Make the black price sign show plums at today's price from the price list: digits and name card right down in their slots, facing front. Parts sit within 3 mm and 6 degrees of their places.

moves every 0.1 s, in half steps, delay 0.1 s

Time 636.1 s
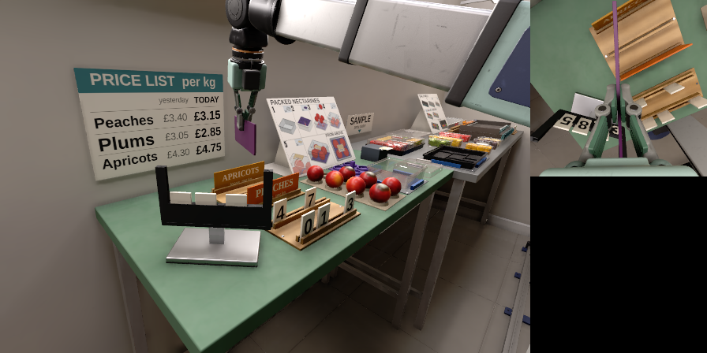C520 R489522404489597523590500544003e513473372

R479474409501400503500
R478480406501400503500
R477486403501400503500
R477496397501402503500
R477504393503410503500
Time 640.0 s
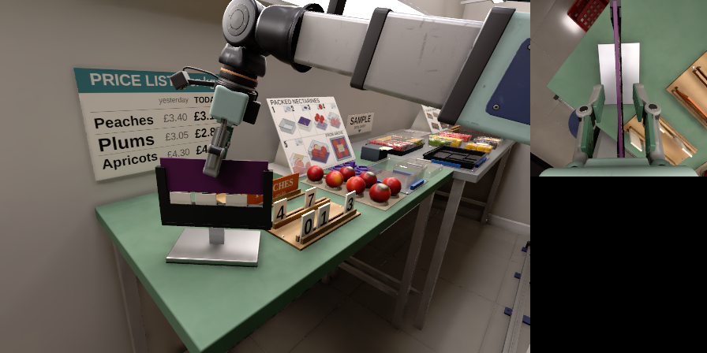C520 R481533366471596500503500600039e516485351

R531414482
R555420468
R575436456
R575458456
R561474464
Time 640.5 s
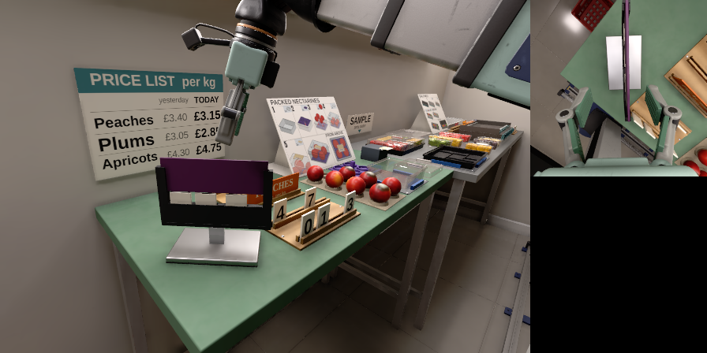C520 R491519360471596501503500600070e526473345

R536486479
hold
R505498498
hold
hold
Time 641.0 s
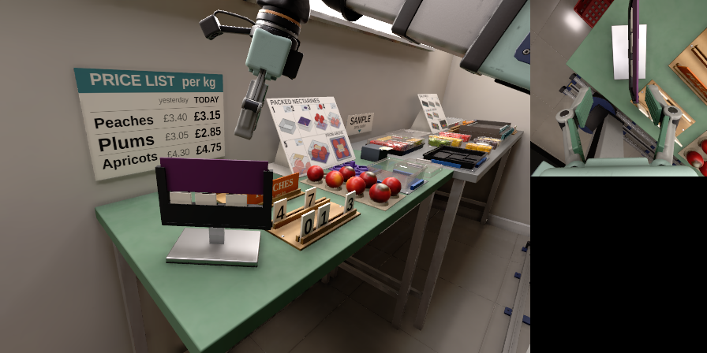C520 R496517357471596500503500600070e530472342

hold
hold
hold
hold
hold
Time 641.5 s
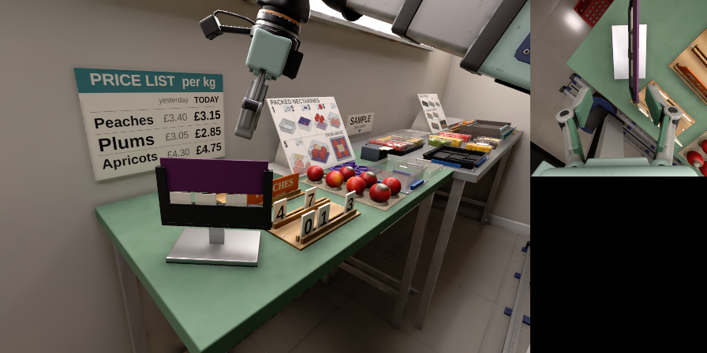C520 R496517357471596500503500600070e530472342

hold
hold
hold
hold
hold
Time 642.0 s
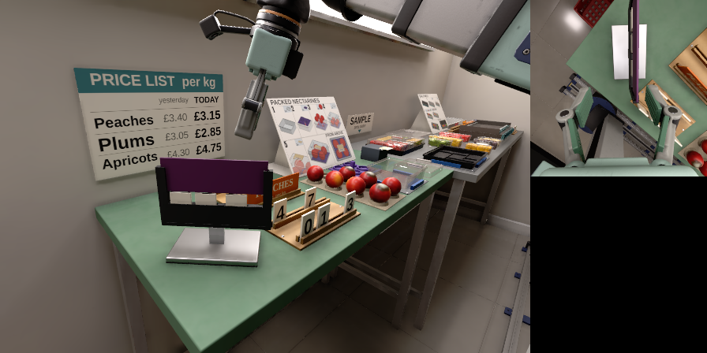C520 R496517357471596500503500600070e530472342

done
